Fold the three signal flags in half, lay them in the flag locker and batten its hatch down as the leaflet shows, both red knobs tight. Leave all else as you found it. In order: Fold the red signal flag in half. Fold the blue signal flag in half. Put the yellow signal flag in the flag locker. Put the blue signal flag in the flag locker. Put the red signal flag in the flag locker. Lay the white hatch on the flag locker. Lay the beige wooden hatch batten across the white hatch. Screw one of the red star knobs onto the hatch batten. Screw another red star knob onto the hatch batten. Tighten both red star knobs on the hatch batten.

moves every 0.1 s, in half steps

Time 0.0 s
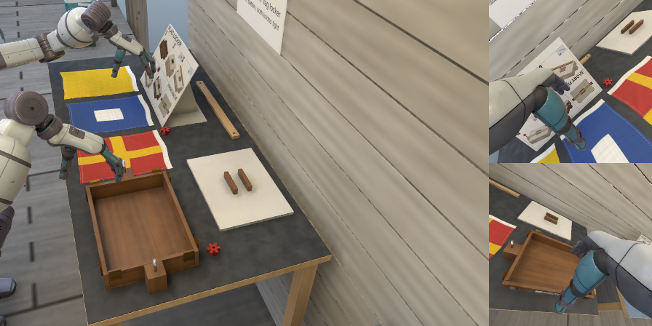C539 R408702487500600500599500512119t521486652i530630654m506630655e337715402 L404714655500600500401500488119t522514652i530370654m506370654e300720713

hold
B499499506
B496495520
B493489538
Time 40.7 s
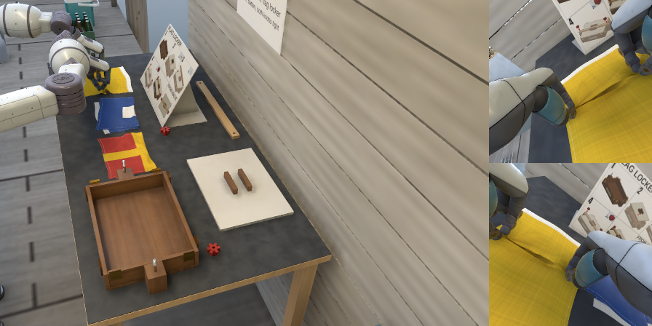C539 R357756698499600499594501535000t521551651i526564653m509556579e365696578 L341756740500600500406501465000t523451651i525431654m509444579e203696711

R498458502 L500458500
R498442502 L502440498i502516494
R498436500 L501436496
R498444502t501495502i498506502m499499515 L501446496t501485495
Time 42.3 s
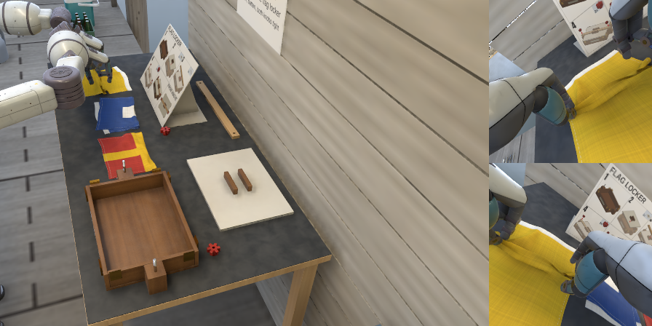C539 R357747699499600499594501535034t522522654i522598656m508554592e365690579 L341753741500600500406500465000t522452652i525432654m509444579e203696711

R500514500 L498526502
R500506500i500500499
hold
L500508502
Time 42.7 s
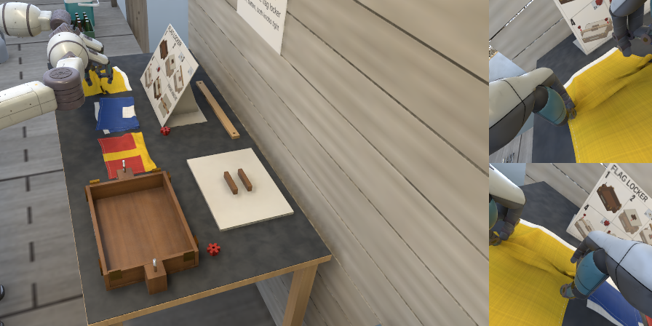C539 R356749699499600499594501535040t521516653i521599654m508554593e365691579 L340755741500600500406501465000t522452652i525432654m509444579e203696711

hold
Rt501501500
hold
R502502502
hold
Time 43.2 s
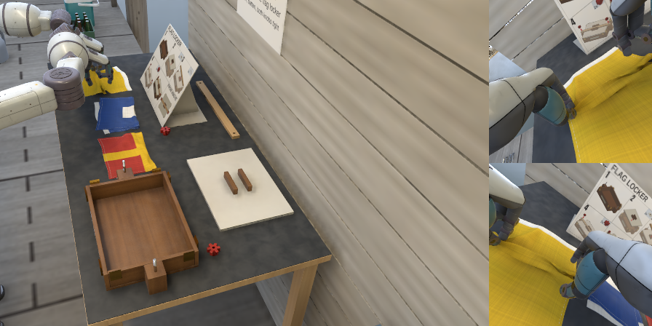C539 R357749699499600499594501535040t522517653i521599654m508554593e365691579 L340755742500600500406500465000t522452652i525432654m509444579e203696711

hold
R500504502 L502506500
R500520502
R500538500
R502542500
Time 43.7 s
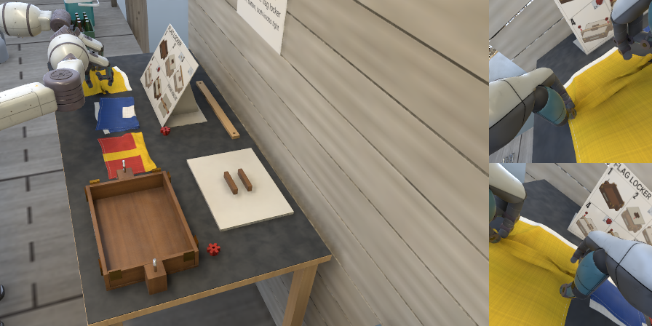C539 R356752699499600499594502535040t522517653i521599654m508554593e365693579 L340755742500600500406500465000t522452652i525432654m509444579e203696711

R502532502
R500518502
hold
hold
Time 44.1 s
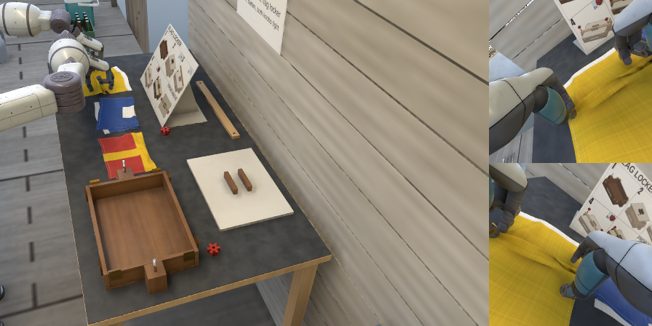C539 R357757699499600499594501535040t522517653i521600654m508554593e364695579 L340755741500600500406500465000t522452652i525432654m509444579e203696711

Ri500499501
Rt499501500i500498501
Rt500505500i500495500
Rt500508500i501492500
Rt500511500i501489500
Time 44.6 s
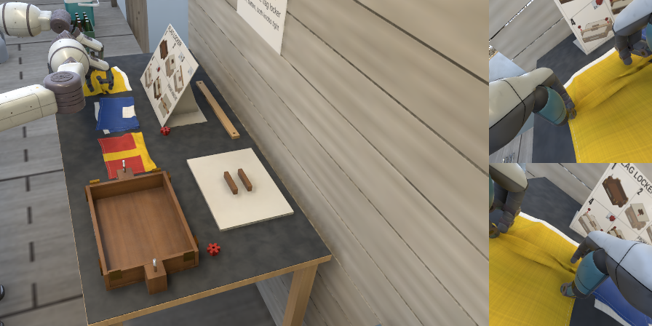C539 R357756699499600500594501535035t521521653i521598655m508554593e365695579 L340755742500600500406500465000t522452652i525432654m509444579e203696711

Rt500511500i501488500
Rt500510500i501487500
Rt500510500i502486500
Rt500511500i502485500
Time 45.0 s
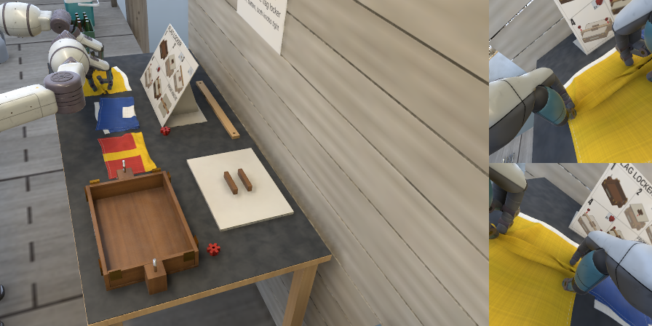C539 R357756699500600500594500535020t521533654i521592656m508554593e365695579 L340755741500600500406500465000t522452652i525432654m509444579e203696711

Rt500511500i502482499
Rt501505498i502485497
Rt502517495i504474493m500500497
Rt503526490i506467488m500499496
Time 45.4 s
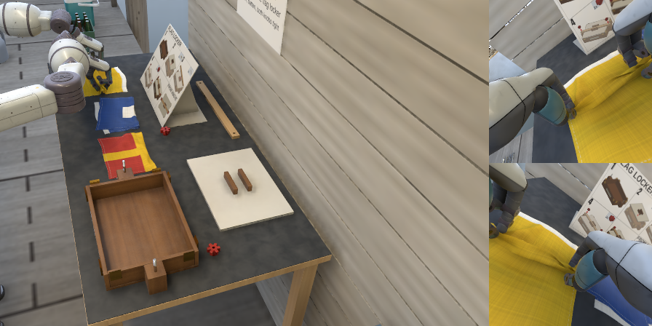C539 R357757699500600500594500535000t522547651i525571652m508554591e365695579 L340755742500600500406500465000t522452652i525432654m509444579e203696711

Rt503524491i505473490
Rm500500496
Rt501517494i502482493m500500496
Rt501515495i502484494m500500496
